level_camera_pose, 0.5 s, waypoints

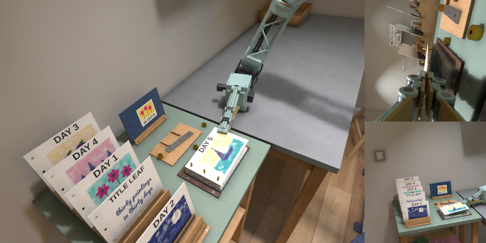R 102 522 545, -40 10 -91, 6 99 8, 1. Base. Camera 574, -5 66 75, 100 7 0
R525630386460510409506599508001 B500500500

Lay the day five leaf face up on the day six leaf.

R525632386461514409508599512000
